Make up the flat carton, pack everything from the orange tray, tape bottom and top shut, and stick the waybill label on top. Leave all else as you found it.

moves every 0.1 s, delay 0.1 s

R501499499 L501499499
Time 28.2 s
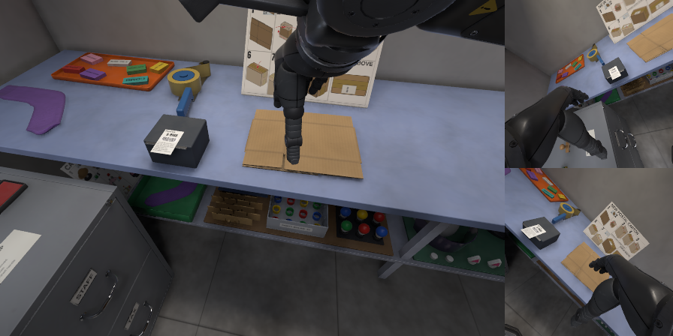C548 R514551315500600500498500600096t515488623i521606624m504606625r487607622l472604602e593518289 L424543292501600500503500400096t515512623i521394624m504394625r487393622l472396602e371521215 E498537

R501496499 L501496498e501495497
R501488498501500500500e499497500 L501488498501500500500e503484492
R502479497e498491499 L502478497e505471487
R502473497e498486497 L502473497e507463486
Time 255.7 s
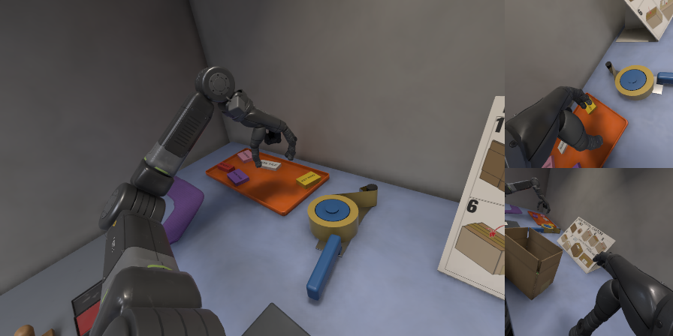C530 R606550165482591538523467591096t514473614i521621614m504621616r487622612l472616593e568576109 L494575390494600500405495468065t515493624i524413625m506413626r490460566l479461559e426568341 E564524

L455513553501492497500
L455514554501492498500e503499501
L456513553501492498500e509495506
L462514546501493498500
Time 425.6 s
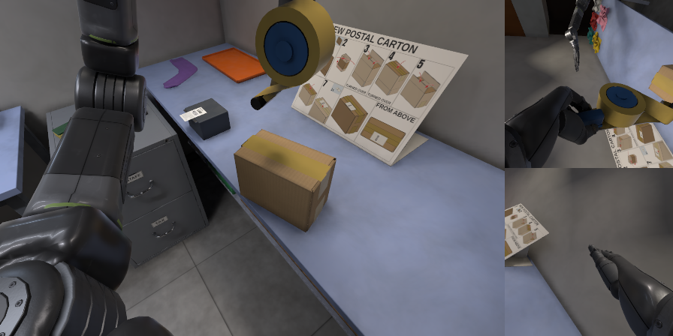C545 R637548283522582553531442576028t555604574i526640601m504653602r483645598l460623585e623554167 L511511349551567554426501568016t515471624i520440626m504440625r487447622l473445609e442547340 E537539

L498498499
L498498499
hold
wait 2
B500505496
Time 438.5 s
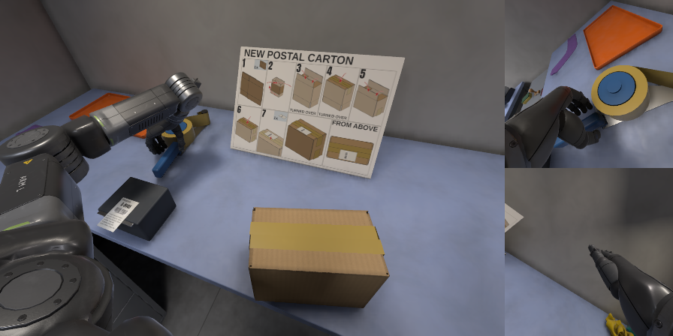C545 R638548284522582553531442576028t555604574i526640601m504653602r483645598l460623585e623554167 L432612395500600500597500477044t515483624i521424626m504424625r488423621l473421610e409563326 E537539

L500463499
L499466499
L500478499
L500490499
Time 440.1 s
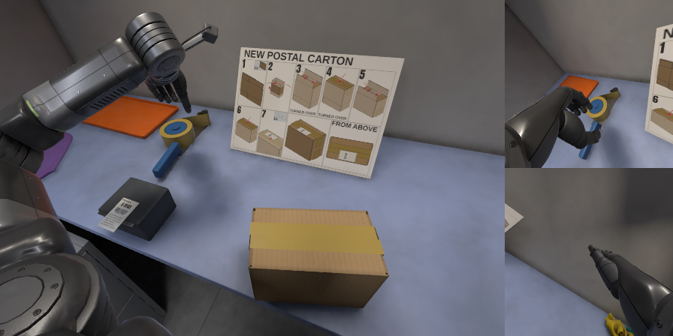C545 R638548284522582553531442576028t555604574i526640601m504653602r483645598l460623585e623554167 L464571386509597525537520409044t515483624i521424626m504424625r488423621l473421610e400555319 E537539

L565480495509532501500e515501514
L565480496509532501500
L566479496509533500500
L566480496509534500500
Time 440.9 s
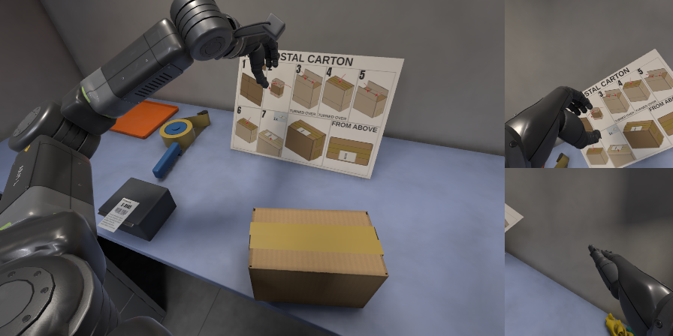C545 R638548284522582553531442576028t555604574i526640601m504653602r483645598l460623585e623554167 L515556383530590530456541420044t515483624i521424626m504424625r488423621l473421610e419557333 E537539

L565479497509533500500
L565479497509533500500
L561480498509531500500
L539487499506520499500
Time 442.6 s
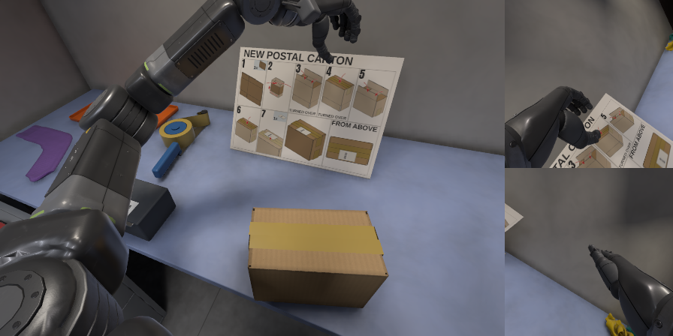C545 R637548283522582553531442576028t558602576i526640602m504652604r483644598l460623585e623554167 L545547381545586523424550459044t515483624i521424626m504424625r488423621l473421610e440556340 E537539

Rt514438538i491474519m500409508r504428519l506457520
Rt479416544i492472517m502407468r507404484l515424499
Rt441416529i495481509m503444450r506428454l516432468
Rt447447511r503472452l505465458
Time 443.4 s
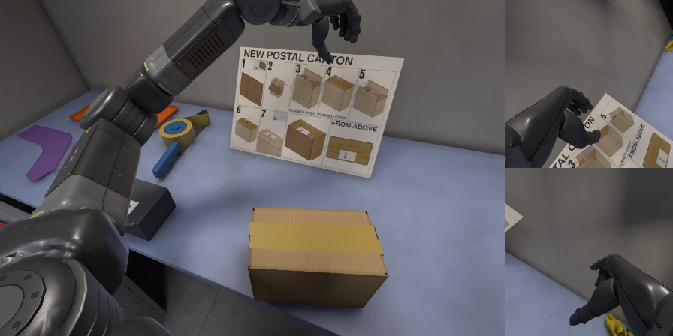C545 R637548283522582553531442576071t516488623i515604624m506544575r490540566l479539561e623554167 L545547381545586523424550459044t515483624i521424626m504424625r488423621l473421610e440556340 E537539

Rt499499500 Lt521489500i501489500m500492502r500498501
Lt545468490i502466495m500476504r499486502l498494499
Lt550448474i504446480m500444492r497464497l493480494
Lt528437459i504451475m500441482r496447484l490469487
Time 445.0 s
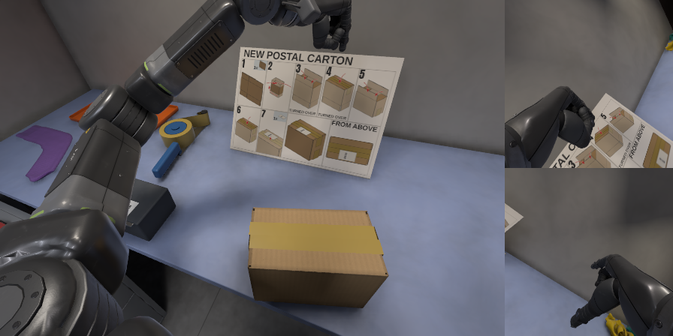C545 R637548283522582553531442576072t515488623i515606624m506544574r490540566l479539560e623554167 L545547381545586523424550459000t523454583i517451625m506456576r490460569l478461563e440557340 E537539

Li500499500 B494504508
Li500501500 B485509520
L496498499500500500500 B475515532
B466521543
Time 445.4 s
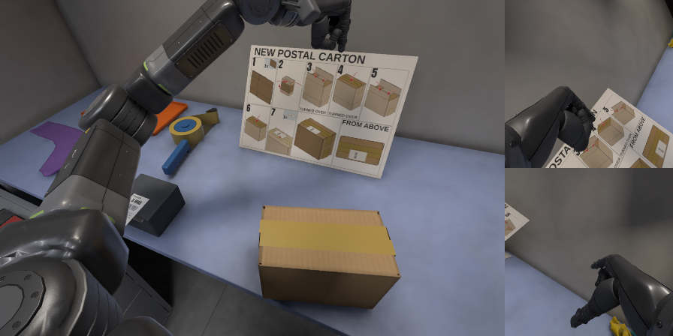C545 R636548283521582553531442576072t515488623i515606624m506544574r490540566l479539560e622554165 L544547381544587523423550459000t521456580i517452625m506456574r490460566l478461560e442556341 E537539

B458525552
B452528560
B447531566
B444532570
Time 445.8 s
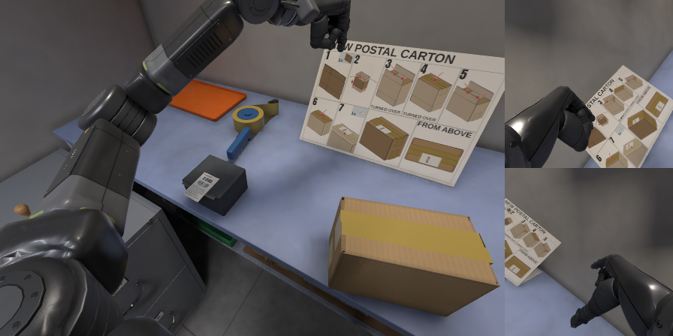C545 R637548283521582553531442576072t515488623i515606624m506544574r490540566l479539560e622554166 L545547381544587523424550459000t521456580i517452625m506456574r490460566l478461560e439556339 E537539

B442532572
L499498498 B443532572
B446531568
B451528562
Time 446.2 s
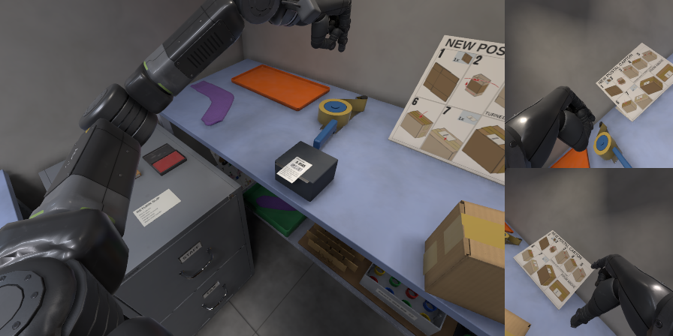C545 R637548283522582553531442576072t515488623i515606624m506544574r490540566l479539560e624554166 L545547381545586523424550459000t521456580i517452625m506456574r490460566l478461560e440556340 E537539

B457525554
L504500499 B464522546
B472517535
B481511524
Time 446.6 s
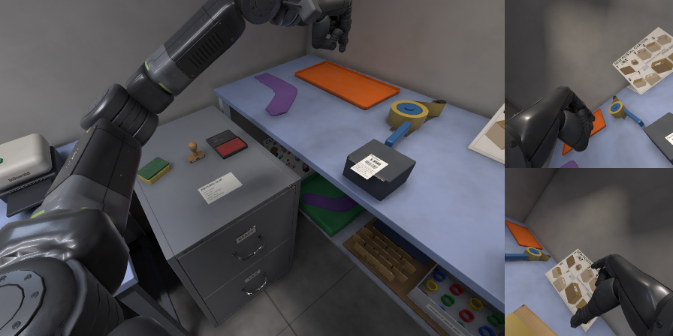C545 R638548283522582553531442576072t515488623i515606624m506544574r490540566l479539560e624554167 L545547381545586523424550459000t521456580i517452625m506456574r490460566l478461560e441556340 E537539

B491505511
hold
hold
hold
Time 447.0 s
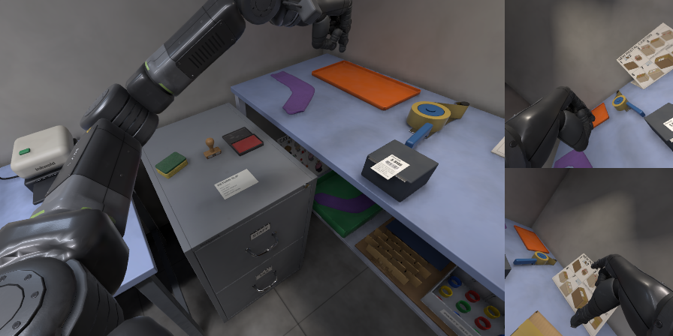C545 R638549284521582553531443576072t515488623i515606624m506544574r490540566l479539560e622554167 L545547381544587523423550459000t521456580i517452625m506456574r490460566l478461560e439556340 E537539

hold
hold
hold
hold
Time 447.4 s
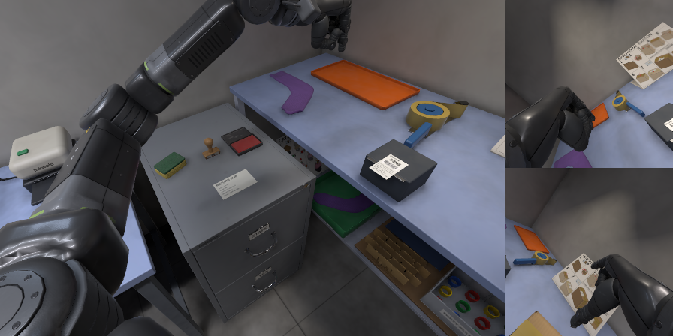C545 R637548283522582553531442576072t515488623i515606624m506544574r490540566l479539560e623554167 L545547381544587523424550459000t521456580i517452625m506456574r490460566l478461560e440556340 E537539

hold
E496499
E477498
E446496
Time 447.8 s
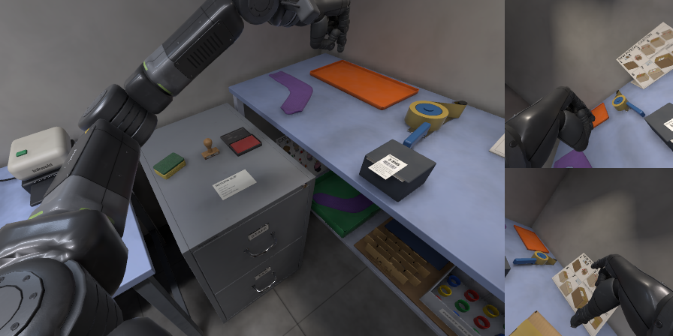C545 R636548287520582554529442576072t515488623i515606624m506544574r490540566l479539560e624554170 L541547382544587524425550457000t521456580i517452625m506456574r490460566l478461560e437556338 E535539

E413494
E388492
E380492
E389492
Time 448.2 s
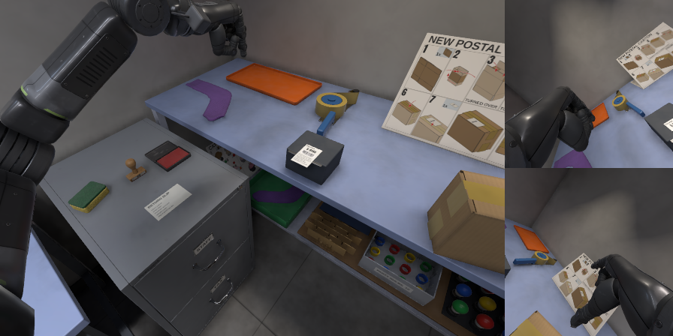C544 R592548343493582557490442581072t515488623i515606624m506544574r490540566l479539560e637554234 L464547382527587542453550427000t521456580i517452625m506456574r490460566l478461560e393557295 E507537

E415494
hold
hold
hold
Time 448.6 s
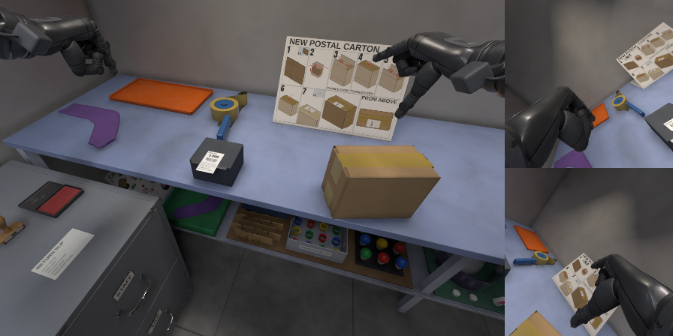C543 R564549360480582554472442577072t515488623i515606624m506544574r490540566l479539560e632554264 L430548370517587547471550418000t521456580i517452625m506456574r490460566l478461560e380557268 E494536

hold
hold
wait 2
R481510496503502500500t500504501i500496501
R463521494505505500500t500509502i500491502
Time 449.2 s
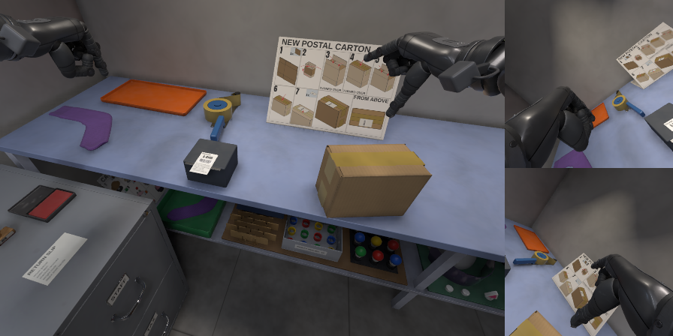C543 R563549360480582554472442577072t515488623i515605624m506544574r490540566l479539560e631555265 L429548369517587547471550418000t521456580i517452625m506456574r490460566l478461560e380557268 E494536

R452529492506506501500t500511501i500488501
R452528493506506501500t500513500i500492499
R453527492507505501500t500510500
R453526492507506501500t500511500i500493500
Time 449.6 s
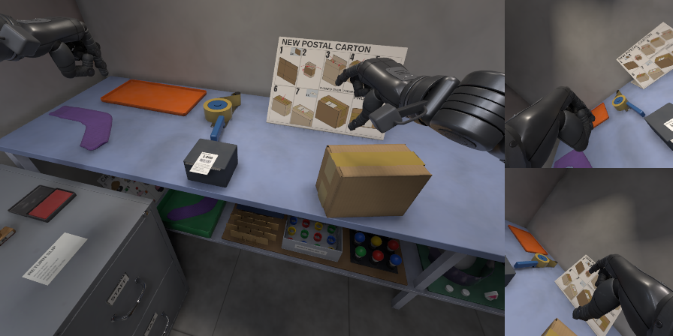C543 R545560358484577562478436574049t515503625i515590626m506544574r490540566l479539560e625562276 L429548370517587547471550418000t521456580i517452625m506456574r490460566l478461560e380557268 E494536

R454527492507506501500t500512500i500488500e467525536
R453527493507506501500t500510500i500488500e461527536
R453527493507506501500t500510500i500490500e456529534
R453527493506506501500t500509500i500488500e452532530
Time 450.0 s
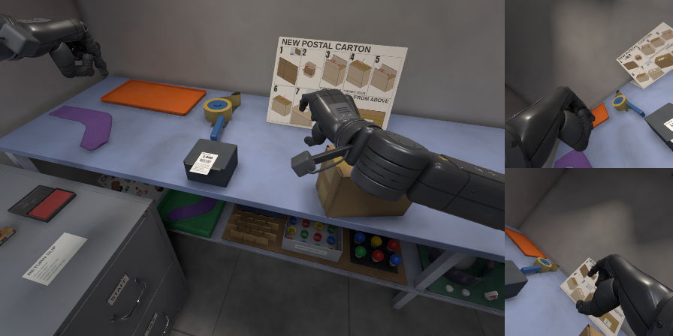C543 R526571356488570570485429569030t515516625i515578625m506544574r490540566l479539560e610573290 L429548369517587547471550418000t521456580i517452625m506456574r490460566l478461560e380557268 E494536

R454528493506506501500t500509500i500493500e449532526
R454527493507506501500t500503500i500494500e447531521
R454528492507506500500t500504500i500497500e446529516
R454527493507506500500t500504499i500494499l500500499e445527511
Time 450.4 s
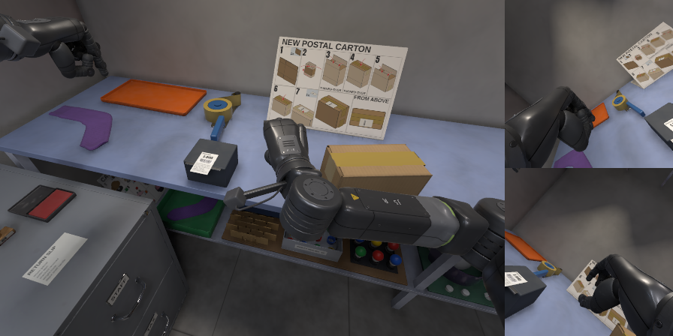C543 R507583353493563577492423563017t515524625i515568626m507543574r490540566l479539560e589585299 L429548369517587547471550418000t521456580i517452625m506456574r490460566l478461560e380557268 E494536

R454527493507505501500t501514496i502486496m500500497r500500498l500500497e445525507
R454528493506505501500t500501500i499500500m499500500r500499500l500500499e444524503
R454528493506506501500i499505501m500500501r500500501l500500501e444521499
R455528493506506501500r500500501e444519494
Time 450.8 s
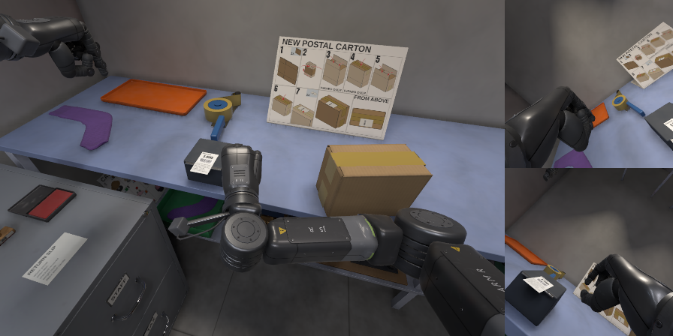C543 R489594351499556583497417556007t515531623i516562624m506543573r490540566l478539559e567595301 L430548369517587547471550418000t521456580i517452625m506456574r490460566l478461560e380557268 E494536

R454528493507506501500e444517490
R458525493506505501500e448514488
R473516495504503501500e465508491
R490505498
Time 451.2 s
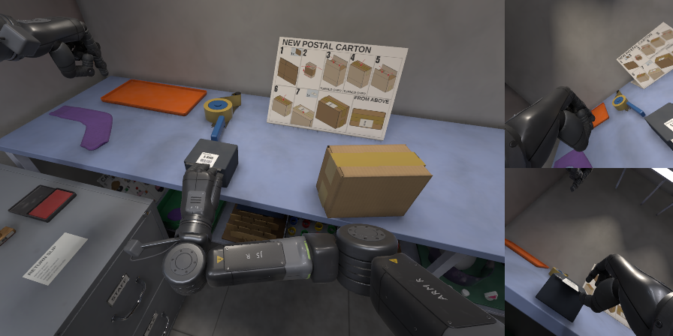C543 R471605349505549587502413549013t515527624i515566625m507544574r490540566l478539560e547601297 L430548369517587547471550418000t521456580i517452625m506456574r490460566l478461560e381557268 E494536

hold
hold
hold
hold
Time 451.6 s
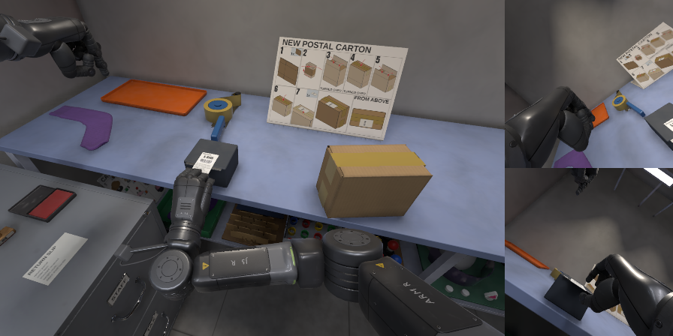C543 R470605349505548587503413548013t515527624i515566625m507544574r490540566l478539560e546601297 L430548369517587547471550418000t521456580i517452625m506456574r490460566l478461560e381557268 E494536

R502500508
R503500518
R504501522
R503500520
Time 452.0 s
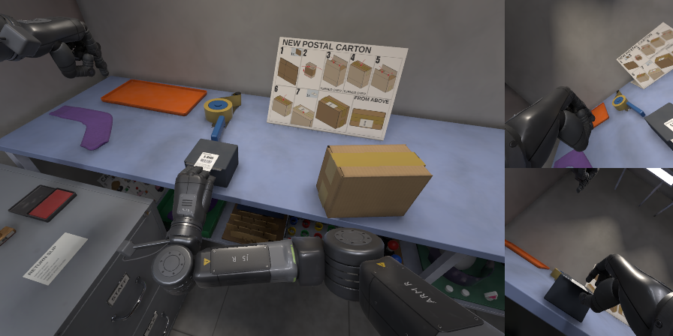C543 R471606355505548587503413548013t515527624i515566625m507544574r490540566l478539560e547600298 L430548369517587547471550418000t521456580i517452625m506456574r490460566l478461560e381557268 E494536

R503500517
R503499513
R502499507
hold
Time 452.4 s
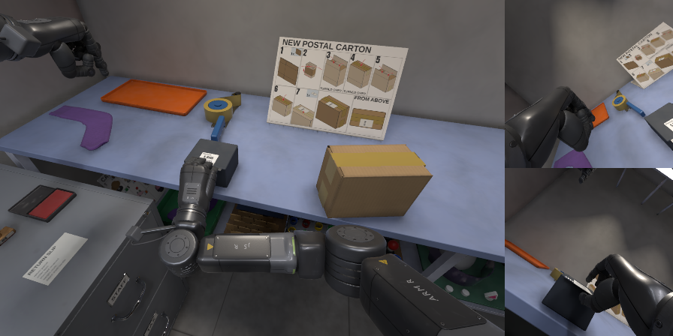C543 R471606360505549587503413549013t515527624i515566625m507544574r490540566l478539560e547599298 L430548369517587547471550418000t521456580i517452625m506456574r490460566l478461560e381557268 E494536

hold
R501498499t500504500i500498500
Rt500506500i500496500
Rt500506500i500496500
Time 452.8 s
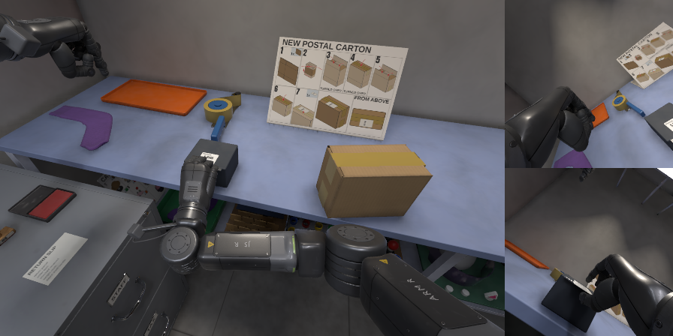C543 R471606361505549587503413548009t515530625i515564625m507544574r490540566l478539560e547599298 L430548369517587547471550418000t521456580i517452625m506456574r490460566l478461560e381557268 E494536

Rt500505500i500496500
Rt500505500i501496500
Rt500505500i501495500
Rt500505500i501495500
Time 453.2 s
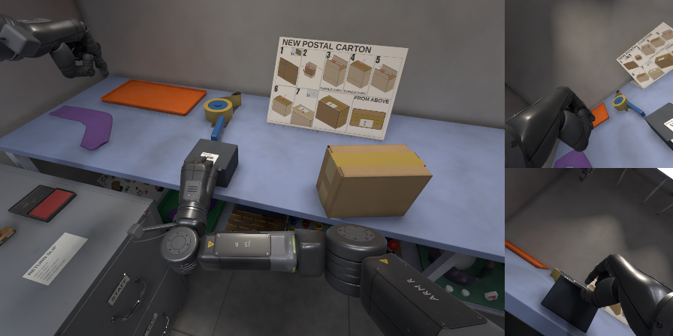C543 R471606361505549587503413548000t515538625i516558625m507544574r490540566l478539560e547599298 L430548369517587547471550418000t521456580i517452625m506456574r490460566l478461560e381557268 E494536

Rt500505500i500495500
Rt500505500i500495500
Ri500495500
Rt500504499i501497499
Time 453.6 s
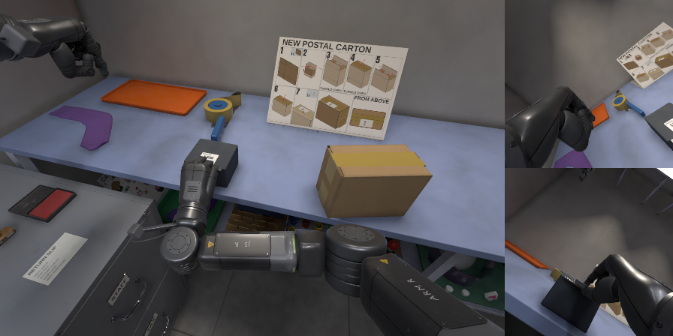C543 R471606361505548587503413548000t515541625i516554626m507544574r490540566l478539560e547599298 L430548369517587547471550418000t521456580i517452625m506456574r490460566l478461560e381557268 E494536

Rt500509496i501492496m500500498r500500498l501500498
Rt501514494i502488494m500500497r500500497
Rt501515494i502487494m500500497r500500497l501500497
Ri503486494m500500497r500500497
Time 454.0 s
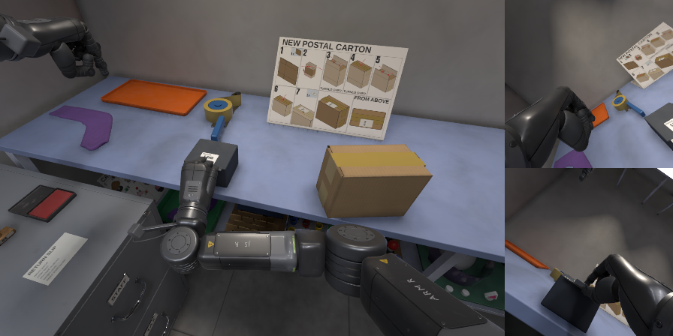C543 R471606361505549587503413548000t515543624i516554625m507544572r490540564l479539557e547599298 L430548369517587547471550418000t521456580i517452625m506456574r490460566l478461560e381557268 E494536

Rm500500497r500500497l501500497 L501498498
Rm500500497r500500497
Rm500500497r500500497l500500498
Ri501485494m500500497r500500497l500500498
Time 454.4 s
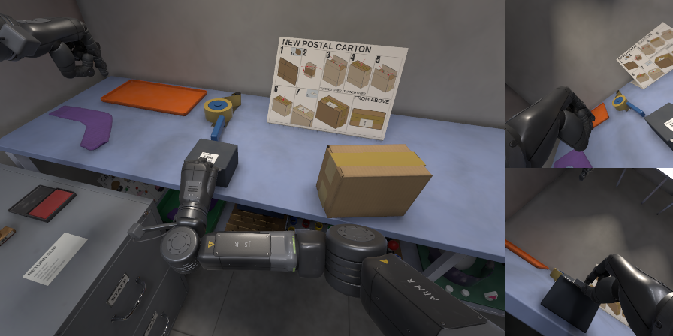C543 R471606361505548587503413548000t516544624i518554626m507544568r490540560l479539554e547599298 L430548369517587547471550418000t521456580i517452625m506456574r490460566l478461560e381557268 E494536

hold
R500496499m500500497r500501498l500501498
R500490499e499494504
R501483498501500500500e499491506
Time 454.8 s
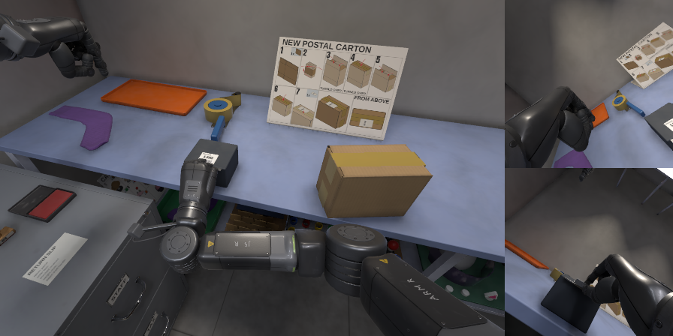C543 R471605361505549587503413548000t515544624i516554625m507544564r491540557l479540552e547598299 L430548369517587547471550418000t521456580i517452625m506456574r490460566l478461560e381557268 E494536

R501479498502500500500m500501498r499501499l500501499
R502475498503501500500
R501470497505501500500
R501466495505500500500t502513495r500502499
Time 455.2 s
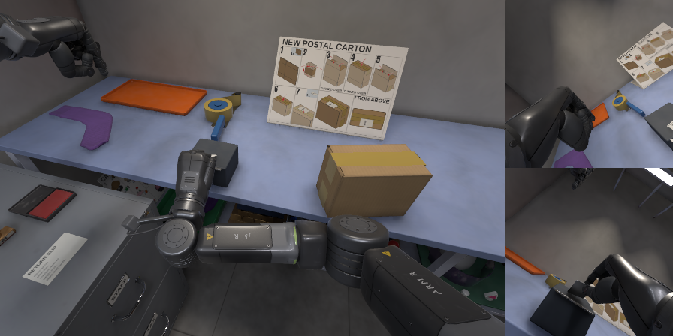C543 R471595360506545589503411545000t515544624i516554625m507545563r490541557l478541551e547595301 L430548369517587547471550418000t521456580i517452625m506456574r490460566l478461560e381557268 E494536

R501462494504500500500e500484508
R501458495503500500500e499481510
R501455495e498480509
R501453494e497480508
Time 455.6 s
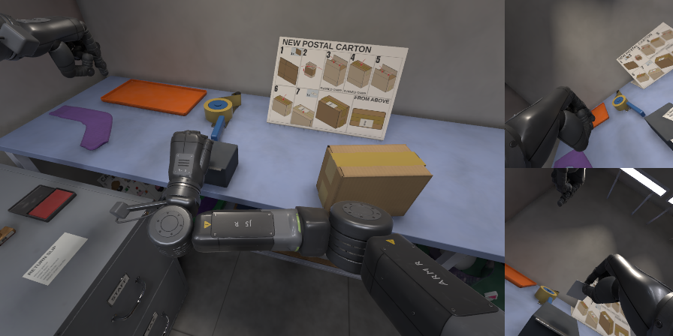C543 R471579358506541591503409541000t515544624i516554625m507545563r490543556l478541551e547588304 L430548369517587547471550418000t521456580i517452625m506456574r490460566l478461560e381557268 E494536

R501452494e495478508
R500462495
R501479497
hold
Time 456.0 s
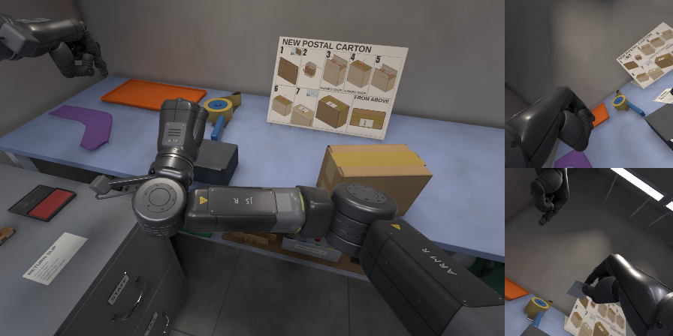C543 R471564357506541591502409541000t515544624i516554625m507545563r490543556l478541551e546581307 L430548369517587547471550418000t521456580i517452625m506456574r490460566l478461560e381557268 E494536

hold
hold
R501499499
hold
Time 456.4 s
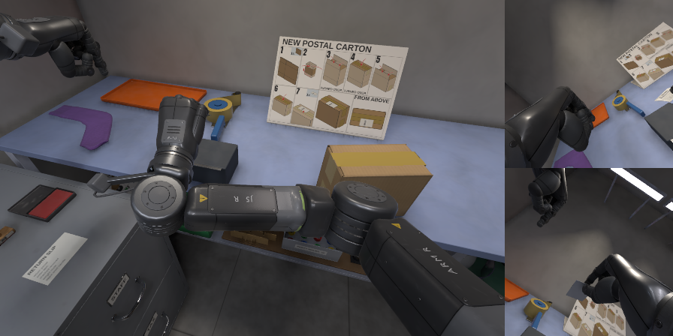C543 R471564357506541591503409541000t515544624i516554625m507545563r490543556l478541551e546581307 L430548369517587547471550418000t521456580i517452625m506456574r490460566l478461560e381557268 E494536

hold
hold
hold
R502498499
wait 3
B500497500
B498489500
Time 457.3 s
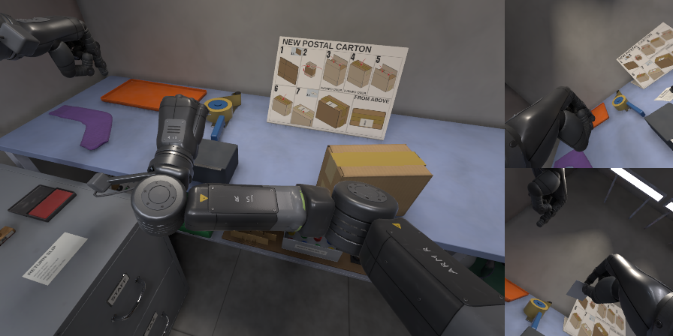C543 R471564357506541591502409541000t515544624i516554625m507545563r490543556l478541551e547581307 L430548369517587547471550418000t521456580i517452625m506456574r490460566l478461560e381557268 E494536

B496477500
B495465499
B493454499
B492446499
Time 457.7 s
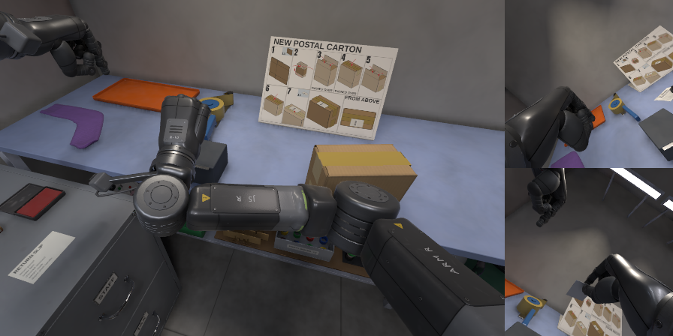C543 R472564357506541591503409541000t515544624i516554625m507545563r490543556l478541551e548581307 L431548369517587547471550418000t521456580i517452625m506456574r490460566l478461560e382556268 E494536

B491441500
Rt503512496l500501500 B491438500
B491438499
B491440499
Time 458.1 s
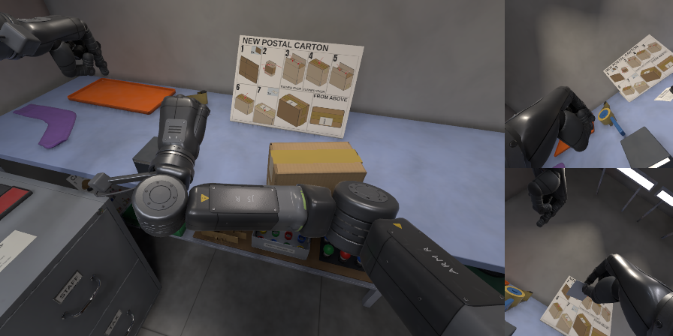C543 R471564357506541591503409541000t516543624i516554625m507545563r490543556l478542551e543581307 L430547369517587547471550418000t521456580i517452625m506456574r490460566l478461560e377557268 E494536

B491444499
B492450500
B494460500
B496471499
